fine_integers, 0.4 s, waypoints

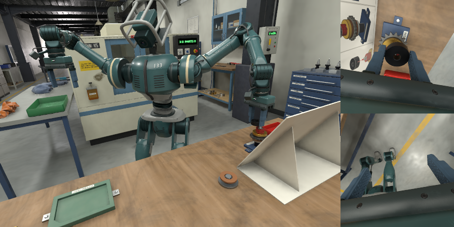R 382 -291 323, 0 0 -100, 0 -100 0, 110. L 226 533 134, -1 2 -100, -75 -66 0, 43. Base. Camera 991 395 456, -89 -29 -36, -29 96 -6
38215,-29131,32269,31411,-3,7,11000,22618,53304,13413,-28531,12862,256,4337,0,0,0

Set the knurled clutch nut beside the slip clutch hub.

38216,-29154,32254,31416,-4,4,11000,24446,47589,9391,-27977,14122,279,3014,-15,4,-1
